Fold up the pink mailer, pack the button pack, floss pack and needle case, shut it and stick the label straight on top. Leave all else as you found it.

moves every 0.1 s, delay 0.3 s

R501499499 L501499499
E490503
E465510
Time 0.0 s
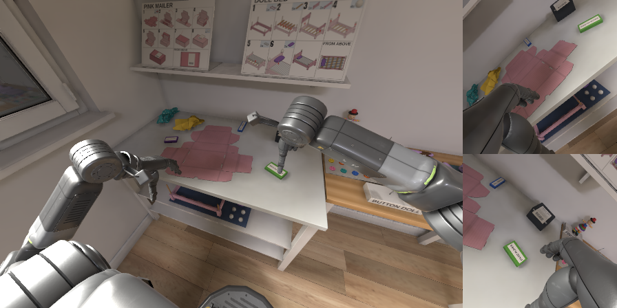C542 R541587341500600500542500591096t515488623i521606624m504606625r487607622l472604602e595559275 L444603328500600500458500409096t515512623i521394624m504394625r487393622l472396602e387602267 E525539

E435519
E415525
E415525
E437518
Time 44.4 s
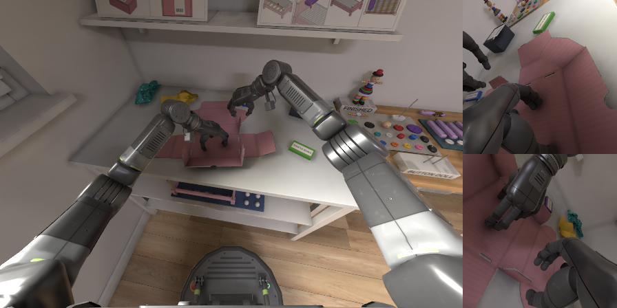C553 R511604385503595531400501507040t515519625i524574625m507574625r490540566l478539560e571569306 L483623355499600501406500465068t516493624i523409625m506411624r490459565l478461558e418597289 E500546

R498512501t500505500i500495500m500495500
R498523501500499501500
R498525500t500505500i500495500m500495500
R499516500t500505500i500496500m500495500
R499509500t500504500i500496500m500495500
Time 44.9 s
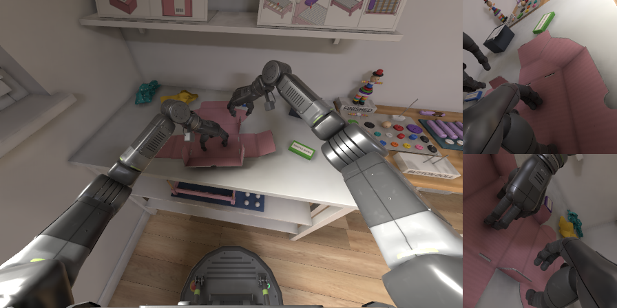C553 R511606386502595531400500507038t515521625i524573625m507573625r490540566l478539560e570569306 L483623355499600501406500465068t516493624i523409625m506411624r490459565l478461558e418597289 E500546

R500503501t500504500i500495500m500495500
Rt500505500i500495500m500495500
Ri500495500m500495500
R499500500t499505500i500495500m500494500
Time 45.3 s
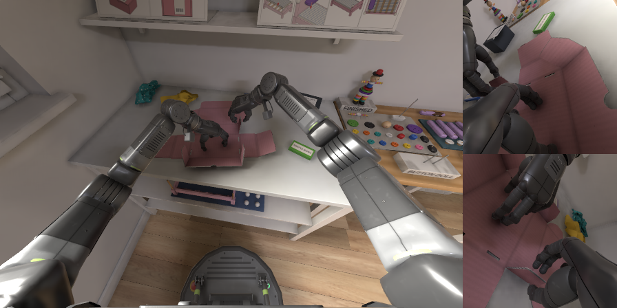C553 R511613386501595531400500506024t515527625i524567625m507566625r490540566l478539560e569573305 L483623355499600501406500465068t516493624i523409625m506411624r490459565l478461558e418597289 E500546

Rt499505500i500495500m500494500
R500501500t500505500i500495500m500494500
R500501500t500505500i500495500m500494500
Rt500505500i500495500m500495500
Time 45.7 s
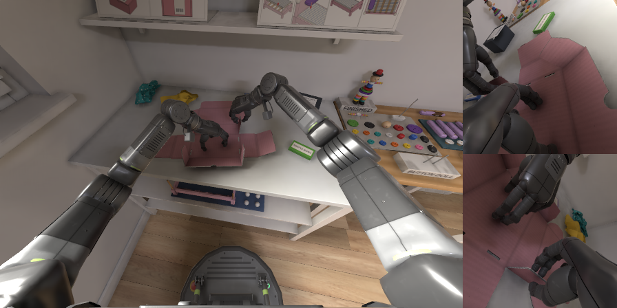C553 R511613386501595531400500506013t515532625i524560625m507559626r490540566l478539560e569573305 L483623355499600501406500465068t516493624i523409625m506411624r490459565l478461558e418597289 E500546

Rt500501500i500495500m500499500
Rt501513495i498495498m499493496r500500499l501500499
Rt503526489i497490495m498488493r500500497l501500497
R499499498501500500500t505535481i496486492m498483489
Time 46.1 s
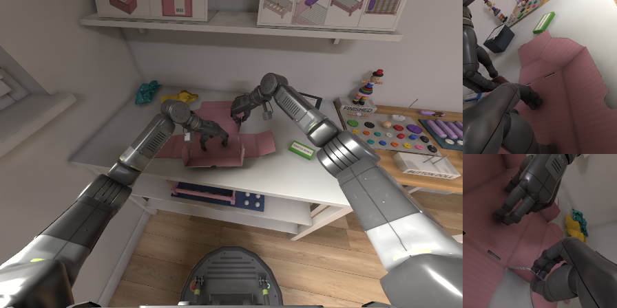C553 R511614386501595531400499506001t515537625i524553626m507553626r490540566l478539560e569573305 L483623355499600501406500465068t516493624i523409625m506411624r490459565l478461558e418597289 E500546

R499496495502500500500t505533483r500500497l501500497
R499494492503501499500t505533483i497486493m499482490r500500497
R498493489504501499500m499482490r500500497l501501498
R498492486506500500500r500500497l500500498e521503493
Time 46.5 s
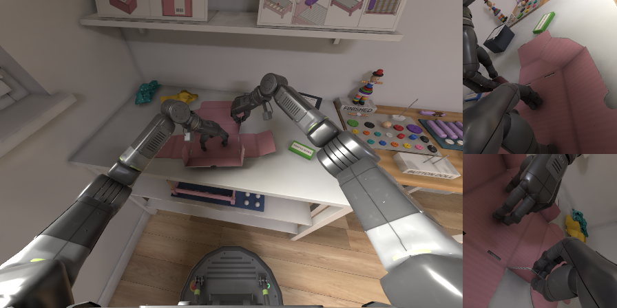C553 R511614385501595531400499506000t514540624i523552625m505552625r490540563l479539557e570574305 L483623355499600501406500465068t516493624i523409625m507411624r490459565l478461558e418597289 E500546

R498493482507500500500
R498494480508500500500i495487494r500501497l500500498
R498495478509500500500
R499498478510500499500
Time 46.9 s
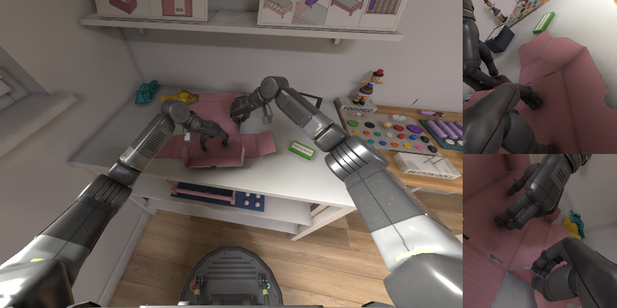C553 R510612382502593537400500506000t514539624i525551624m506552625r490540560l479540554e577576303 L483623355499600500406500466068t516493624i524409625m507411624r490459565l478461558e418597289 E500546

R499501477511500499500t506534482r499501499l500501499
R498504477512500499500
R499507477513500499500
R499510479512500499500r500501499l500501499
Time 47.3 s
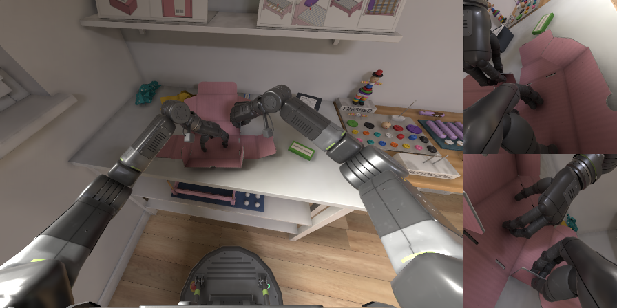C553 R510611374503585552400500507000t514539624i524551624m506551625r490541557l479540552e588581296 L483623355500600500406500466069t516494624i525410625m507410624r490459565l478461558e418597289 E500546

R499512481511500499500
R499514484510500499500
R499514486508500499500
R500514489505500499500
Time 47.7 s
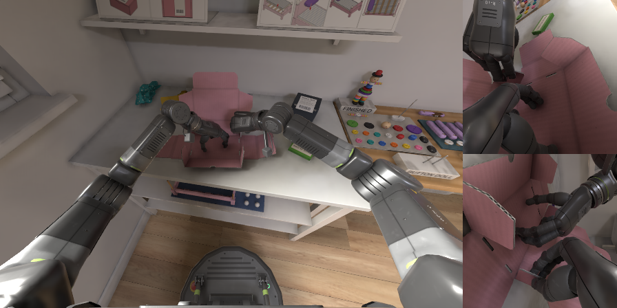C553 R510612368504575566400500506000t513539624i524551624m506551625r490542557l478541551e594585292 L483623355500600500406500466070t516494624i525410625m507410624r490459565l478461558e418597289 E500546

R500513492502500500500
R500510495500500500500
Rt508534482m499485492r500501500
hold
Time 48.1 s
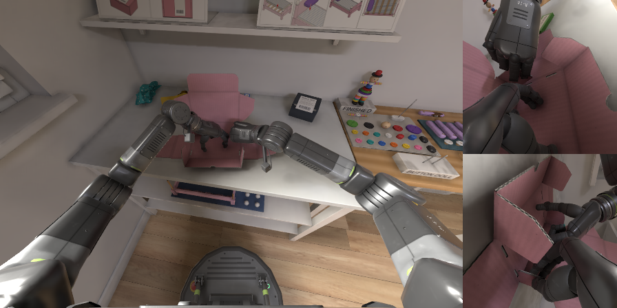C552 R510615364504564576400500506000t513539624i524551624m506551624r490542556l478541551e596592286 L483623355500600500406500466070t516494624i525410625m506409624r490459565l478461558e418597289 E500546

hold
L492496498499499501500i499498500
L488474497499498501500t499506500i499497500m500497501r500501501l501500501
L487456498499497498500t500505500i499497500m500498500
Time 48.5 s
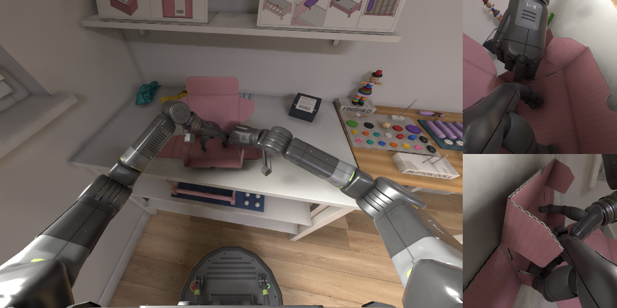C552 R510617362504563577400499506000t513539624i524551624m505551624r490543556l478541551e597593285 L483623355500600500406500466070t516494624i525410625m506409624r490459565l478461558e418597289 E500546

Rt509535482i496487493 L488454497498495497500m500498500
L488468497494492495500
L488482498491488492500
L487490499489486491500
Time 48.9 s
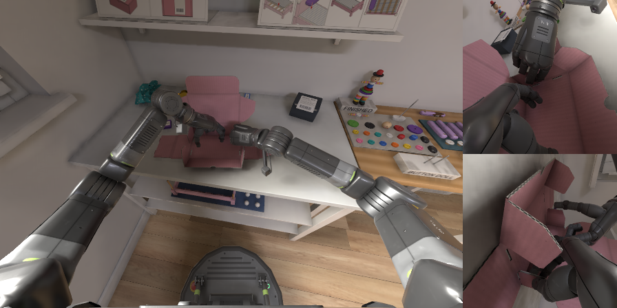C553 R510616362504563577400499506000t513539624i524551624m505551624r490543556l478541551e598593284 L479612354501600499407500463079t515500624i524406625m506406625r490460566l479461559e415594289 E500546

L488492498489486491500
L488491498489487491500
Rt510535481i493487493 L488491498489486491500
L488491498490486492500
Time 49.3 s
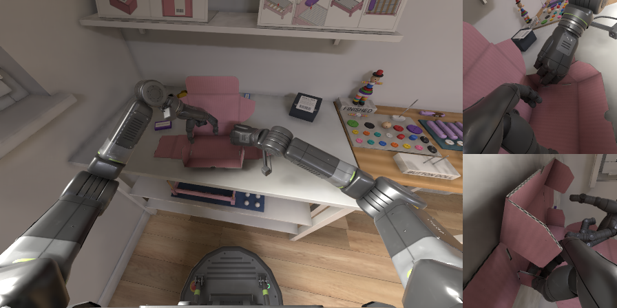C553 R510616362504563577400499506000t513539624i526550624m505551624r490543556l478541551e597593284 L474604353513598487415504447081t515501624i523405625m506405625r490460566l479461559e412592289 E500546

L488492498490486492500
L487492498490486491500
L488492497489487491500
L488491497489487491500
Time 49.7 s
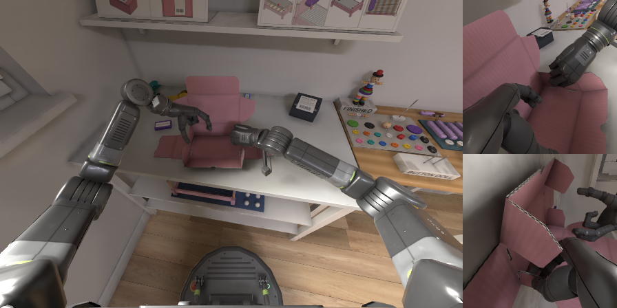C553 R510616362504563577400499506000t513539624i525550624m505551624r490543556l478541551e598593284 L470601352528593477428505431081t515501624i523405625m506405625r490460566l479461559e409593286 E500546

L489493498490487491500
Ri494485493 L491496499491487490500
L494499500491488488500
L495501502491488487500
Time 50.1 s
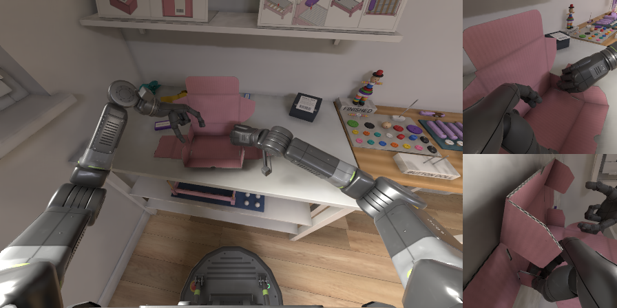C553 R510616362504563577400499506000t513539624i525550624m505551624r490543556l478541551e598593284 L465597351545584470443501418081t515501624i523405625m506405625r490460566l479461559e405595283 E500546

L495502502492488487500
L496501502492488487500
L496501501492489487500
L496501501492489487500
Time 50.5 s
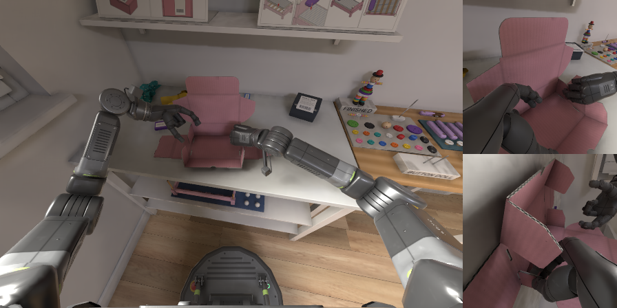C553 R510616362504563577400499506000t513539624i524551625m505551624r490543556l478541551e598593284 L463596351564571470459499409081t515501624i523405625m506405625r490460566l479461559e404599278 E500546

L496501501492488487500
Rt511536481i496485492m500486493 L497501501492488487500
L497502500491488487500
L497502500491489487500
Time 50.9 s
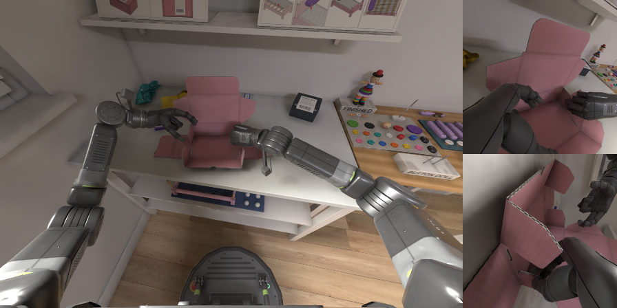C553 R510616362504563577400499506000t513539624i524551625m505551624r490543556l478541551e598593284 L462596352581554475474494404081t515501624i523405625m506405625r490460566l479461559e404604273 E500546

L496501500492489487500
Rt511536480i498486493 L497501501492488487500
L497501500493489488500
L499501500495493492500
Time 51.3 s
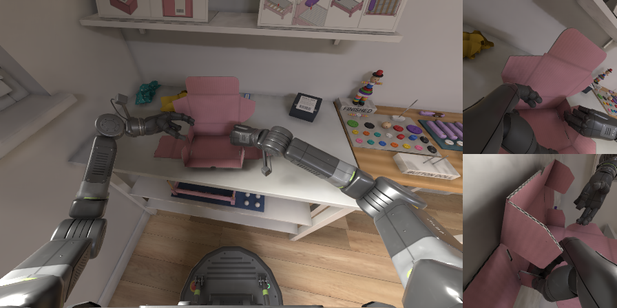C553 R510616362504563577400499506000t513539624i521551624m506551624r490543556l478541551e598593284 L461597353593534484489485402081t515501624i523405625m506405625r490460566l479461559e405610267 E500546

hold
Ri500487494
hold
hold
